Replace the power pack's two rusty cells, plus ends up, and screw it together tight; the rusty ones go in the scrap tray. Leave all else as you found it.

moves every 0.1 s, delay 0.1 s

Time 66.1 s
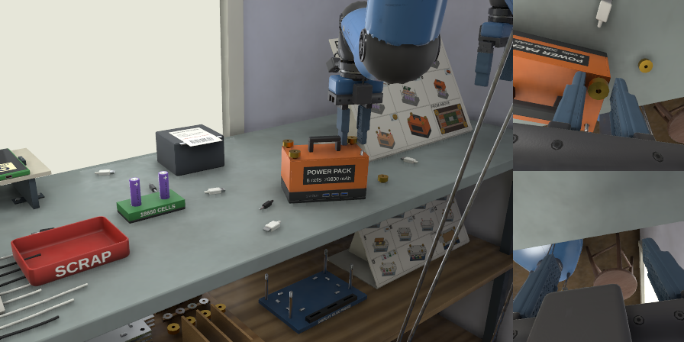C521 R635561546500600500579500561094e631527470 L548582500500600500598500520030e546524420

hold
L500500499500500500482
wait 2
L500499500
hold
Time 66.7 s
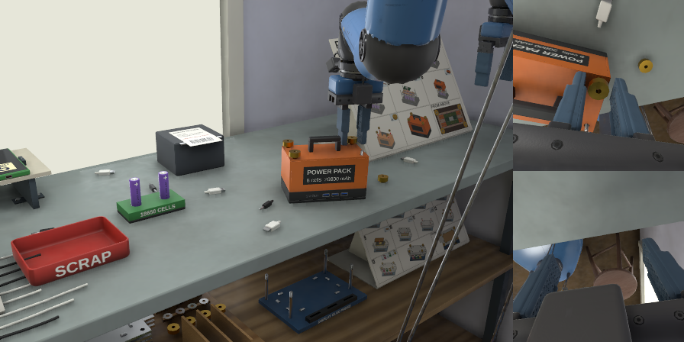C521 R635561546500600500579500561094e631527470 L548582500500600500598500520021e546524420

hold
L500499500500486500500
L500499500500462500500
L500499500500447500500
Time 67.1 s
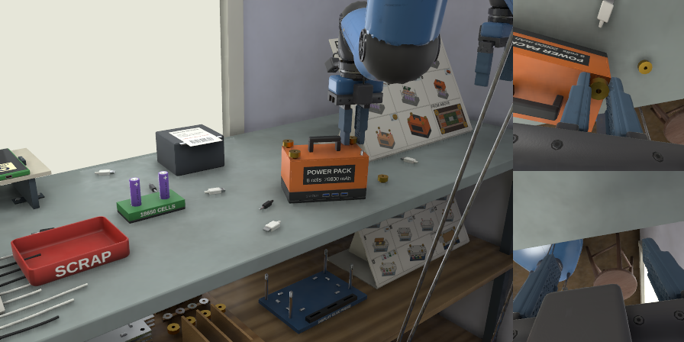C521 R635561546500600500579500561094e631527470 L548582500500600500593500537021e546524420

L500499500500443500500
L500499500500442500500
L500499500500442500500
L500499500500442500500
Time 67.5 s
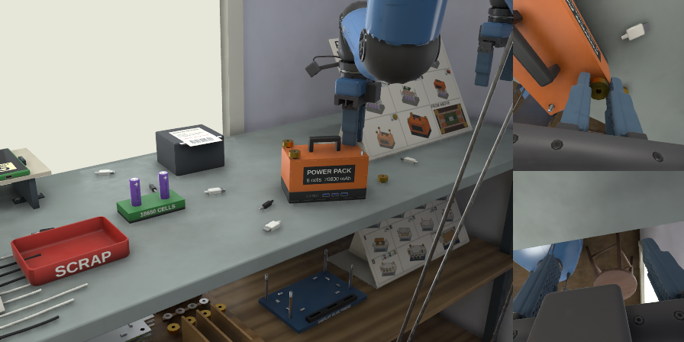C521 R635561546500600500579500561094e631527470 L548582500500600500531500595021e546524420

L500499500500442500500
L500499500500442500500
L500499499500442500500
L500499499500441500500
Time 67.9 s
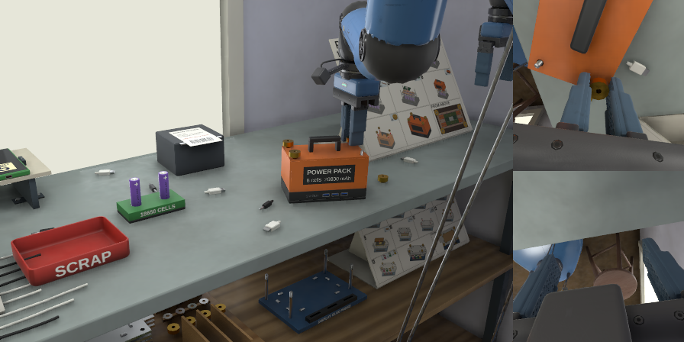C521 R635561546500600500579500561094e631527470 L548582500500600500446500584021e546524420

L500499499500441500500
L500499499500442500500
L500499499500442500500
L500499499500442500500
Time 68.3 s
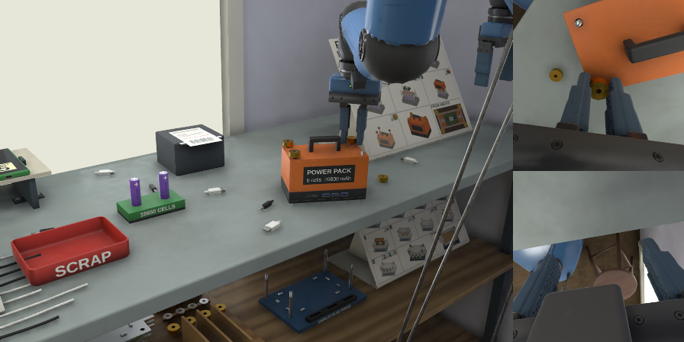C521 R635561547500600500579500561094e631527470 L548582500500600500400500509021e546524420

L500499499500442500500
L501499499500442500500
L501499499500442500500
L501499499500442500500
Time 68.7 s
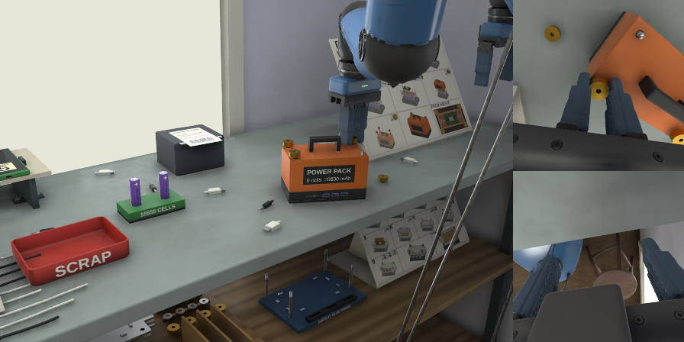C521 R635561547500600500579500561094e631527470 L548582500500600500431500428021e546524420

L501499499500442500500
L501499499500442500500
L501499499500442500500
L501499500500442500500
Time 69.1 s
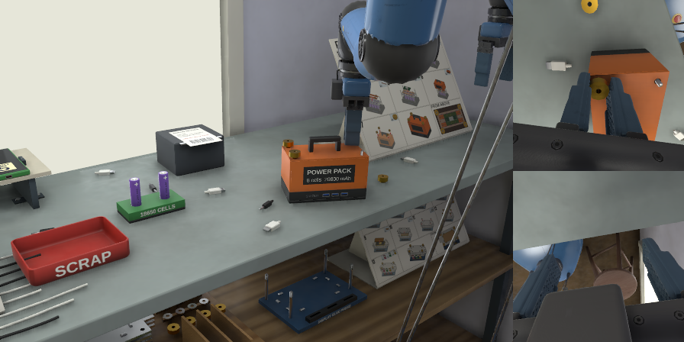C521 R635561546500600500579500561094e631527470 L547582500500600500513500401021e546524420

L501499500500441500500
L501499500500442500500
L501499500500442500500
L501499500500455500500
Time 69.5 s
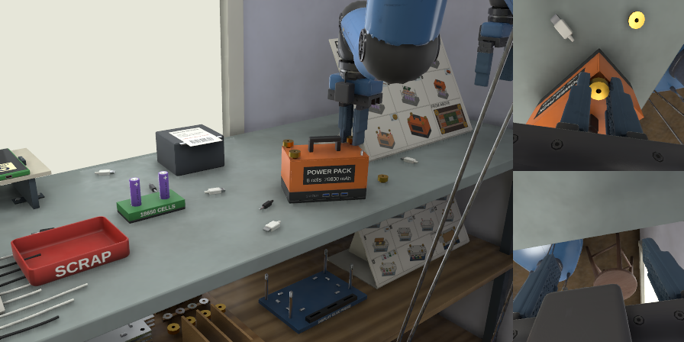C521 R635561546500600500579500561094e631527470 L548582500500600500585500448021e546524420

L501499500500479500500
hold
hold
L501499500500500500510
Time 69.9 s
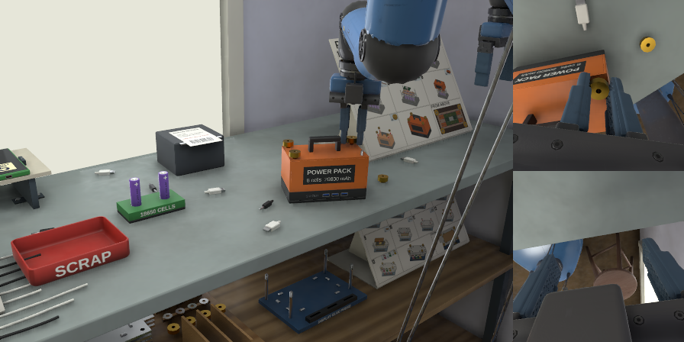C521 R635561546500600500579500561094e631527470 L548582500499600500597501476021e546524420

L501499500500500500509
hold
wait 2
L500500500
L500500500500505500500
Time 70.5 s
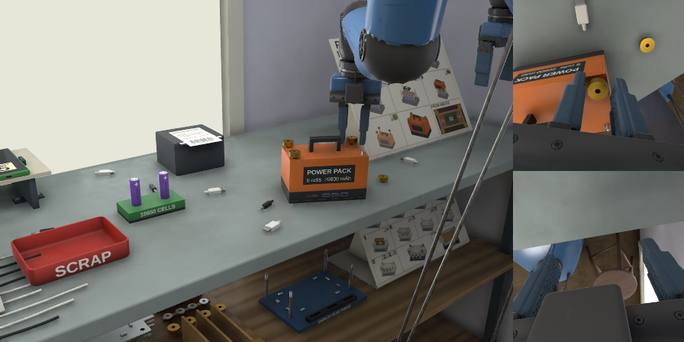C521 R635561546500600500579500561094e631527470 L548582500500600500597500476030e546524420

L499500500500525499500
L499500500500547499500
L500500500500556500500
L500500500500558500500
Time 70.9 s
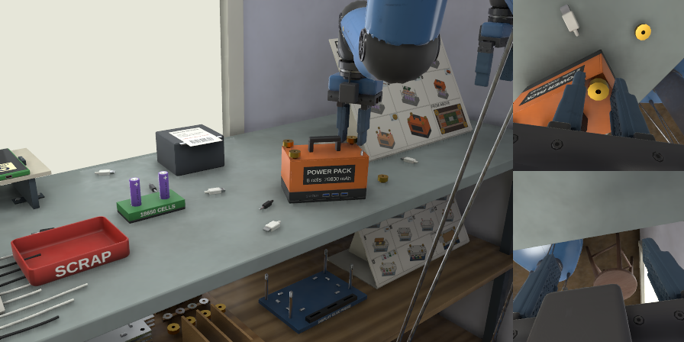C521 R635561546500600500579500561094e631527470 L548582500500600500574500433030e546524420

L500499499500558500500
L500499499500558500500
L500500500500558500500
L500500500500558500500
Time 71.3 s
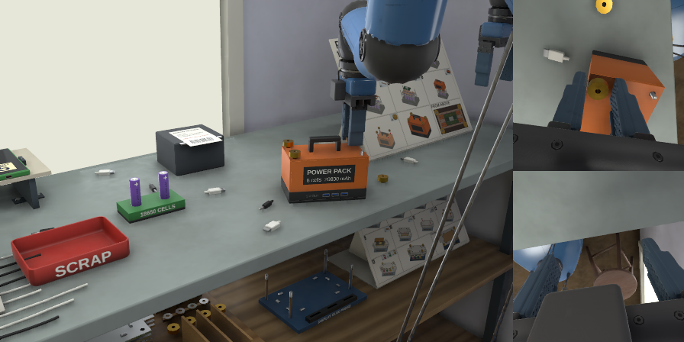C521 R635561546500600500579500561094e631527470 L548582500500600500494500400030e546524420

L500500500500558500500
L500500500500558500500
L500500500500558500500
L500499500500558500500
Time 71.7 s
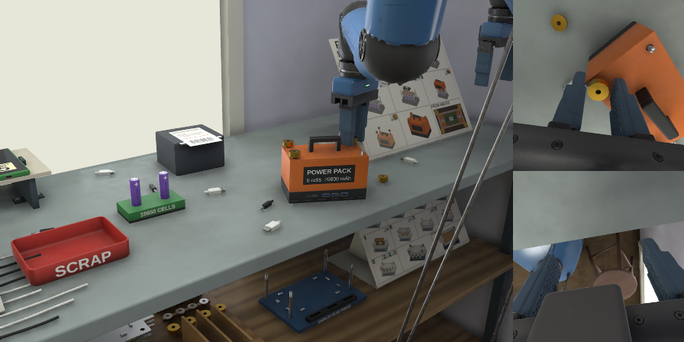C521 R635561546500600500579500561094e631527470 L548582500500600500418500442030e546524420

L500499500500558500500
L500500500500558500500
L500500500500558500500
L500500500500558500500
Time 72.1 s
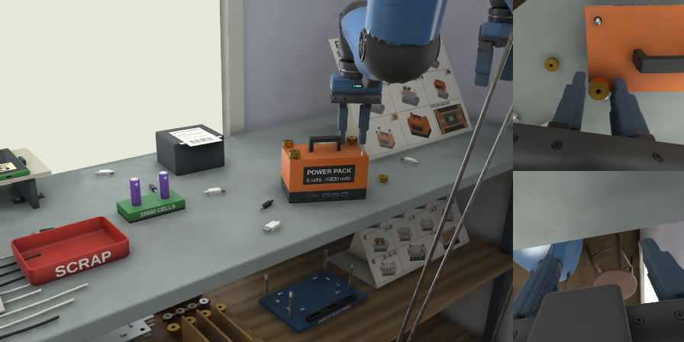C521 R635561546500600500579500561094e631527470 L548582500500600500404500528030e546524420

L500500500500558500500
L500500499500558500500
L500499499500558500500
L500499500500559500500
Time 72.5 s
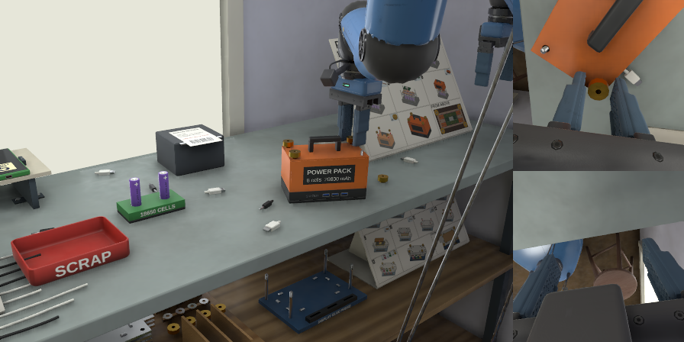C521 R635561546500600500579500561094e631527470 L548582500500600500462500592030e546524420

L500500500500558500500
L500500500500558500500
L500500500500558500500
L500500500500558500500
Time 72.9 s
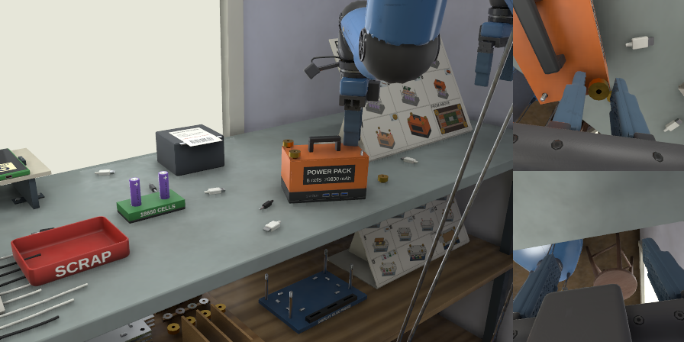C521 R635561546500600500579500561094e631527470 L548582500500600500548500588030e546524420

L500499500500558500500
L500499500500554500500
L500500500500534500500
hold
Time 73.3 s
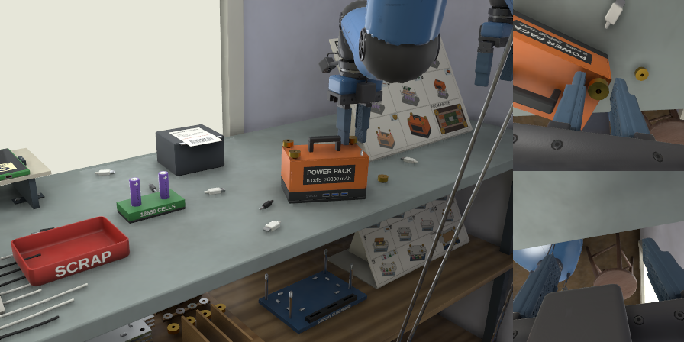C521 R635561546500600500579500561094e631527470 L548582500500600500597500525030e546524420

hold
hold
L500499500501500500482
hold
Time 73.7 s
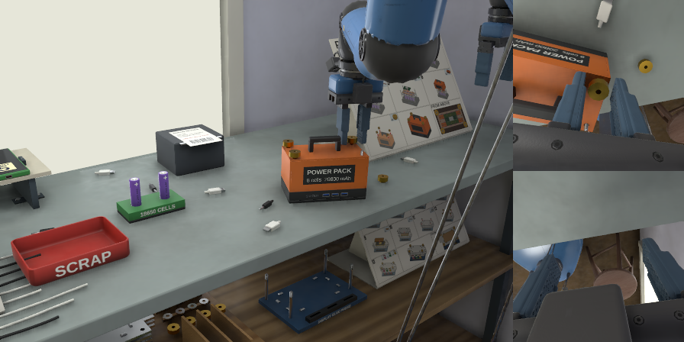C521 R635561546500600500579500561094e631527470 L548582500500600500598500521030e546524420

L500500499
hold
hold
hold
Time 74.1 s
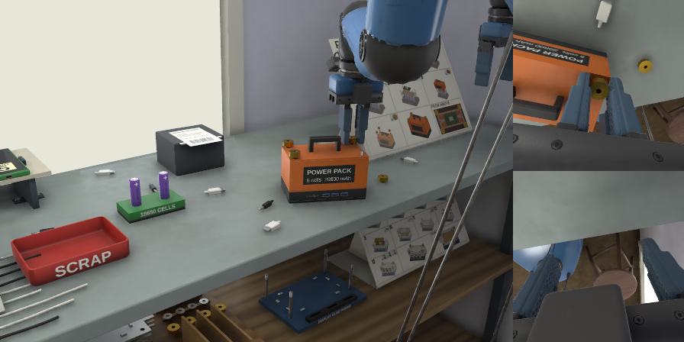C521 R635561546500600500579500561094e631527470 L548582500500600501598500521020e546524420

hold
hold
L500500500500487500500
L500500500500463500500
L500500500500447500500
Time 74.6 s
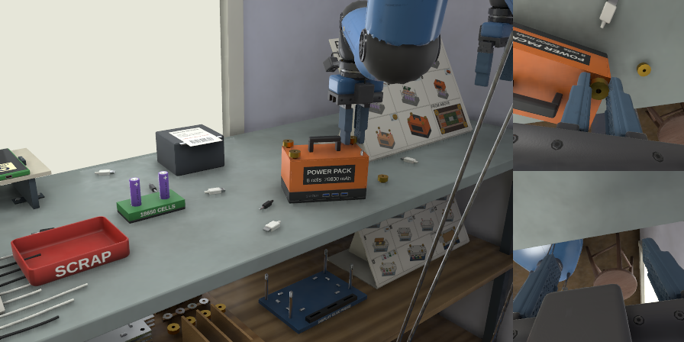C521 R635561546500600500579500561094e631527470 L548582500500600501589500546020e546524420

L500500500500443500500
L500500500500442499500
L500500500500441499500
L500500500500442500500
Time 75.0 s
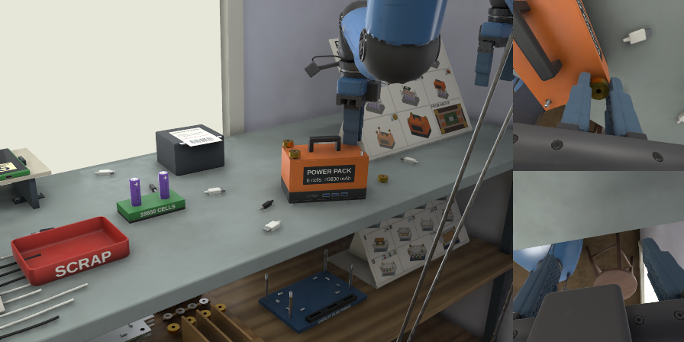C521 R635561546500600500579500561094e631527470 L548582500500600500520500598020e546524420

L500500500500442500500
L500500500500442500500
L500500499500442500500
L500500499500442500500
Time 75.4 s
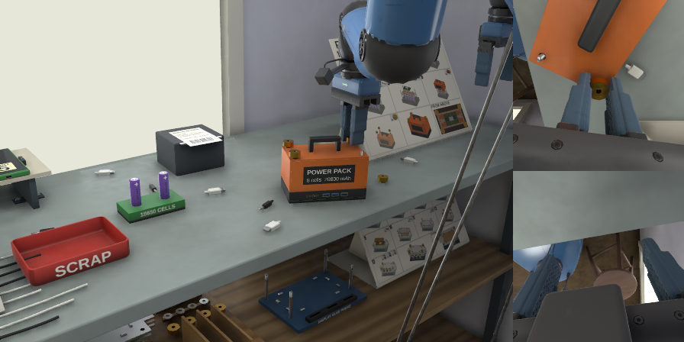C521 R635561546500600500579500561094e631527470 L548582500500600501437500577020e546524420

L500500499500441500500
L500500499500442500500
L500500499500442500500
L500500499500442500500
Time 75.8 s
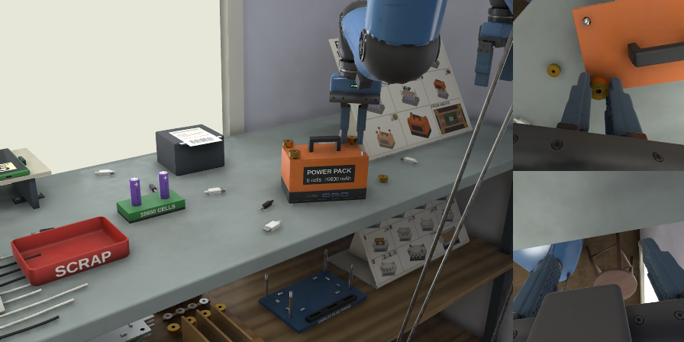C521 R635561546500600500579500561094e631527470 L548582500500600501400500498020e546524420

L500500499500442500500
L500500500500442499500
L500500500500441499500
L500500500500441500500
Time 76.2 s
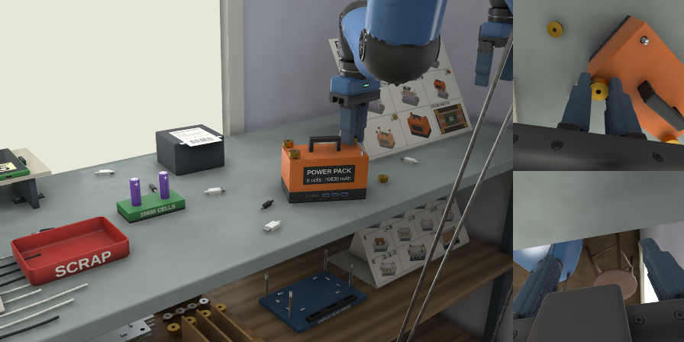C521 R635561546500600500579500561094e631527470 L548582500500600500439500421020e546524420

L500500500500442500500
L500500500500442500500
L500500500500442500500
L500500500500442500500
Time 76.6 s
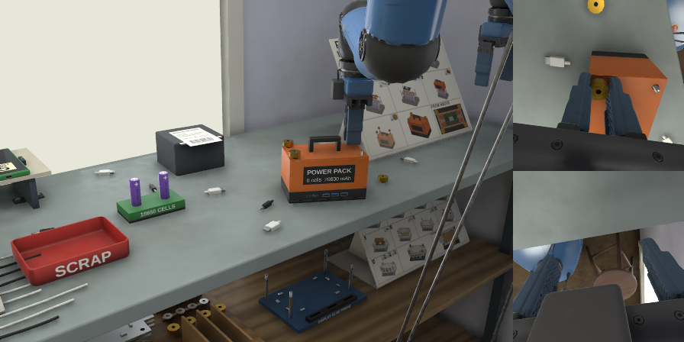C521 R635561546500600500579500561094e631527470 L548582500500600500524500403020e546524420

L500500500500442500500
L500500500500442500500
L500500499500442500500
L500500499500455500500
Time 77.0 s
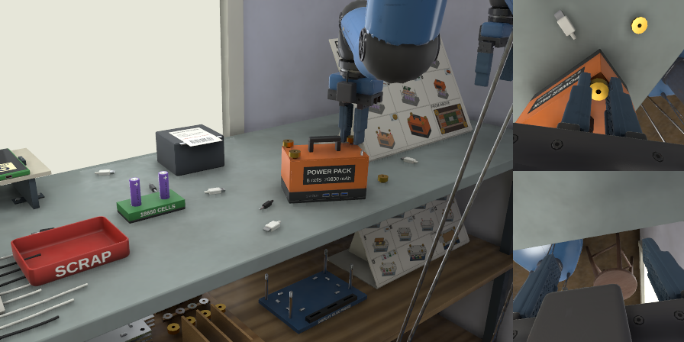C521 R635561546500600500579500561094e631527470 L548582500500600500591500458020e546524420

L500500499500479500500
L500500500500495500500
hold
hold
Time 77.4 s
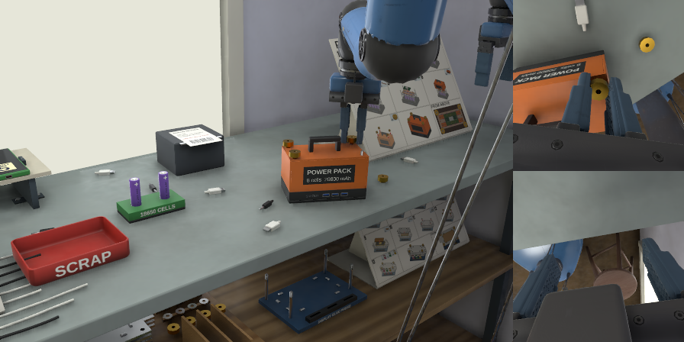C521 R635561546500600500579500561094e631527470 L548582500500600500597500475020e546524420

L500500500500500500510
hold
hold
hold
L500499499500513500500
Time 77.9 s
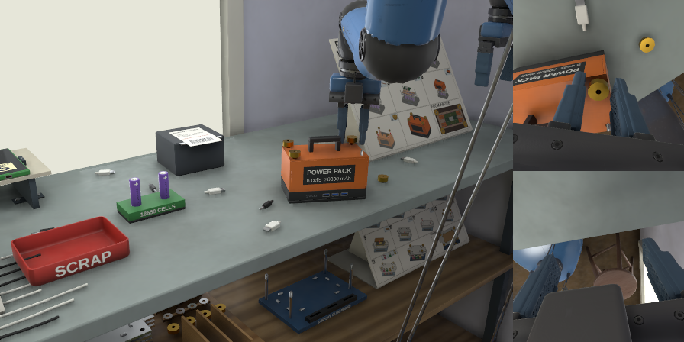C521 R635561546500600500579500561094e631527470 L548582500500600500597500475030e546524420

L500499499500535500500
L500500500500550500500
L500500500500554500500
L500500500500555500500
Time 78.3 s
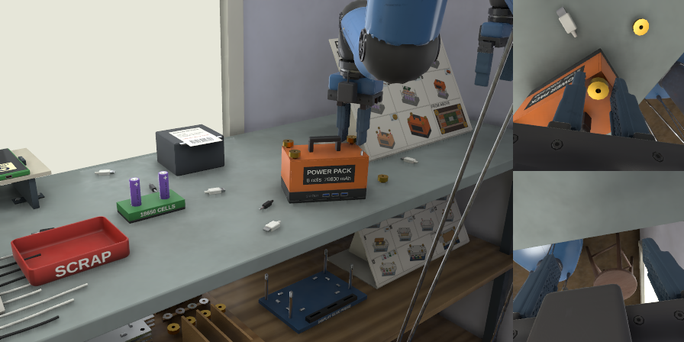C521 R635561546500600500579500561094e631527470 L548582500500600500568500427030e546524420

L500500500500555500500
L500500500500555500500
L500499500500555500500
L500499500500555500500
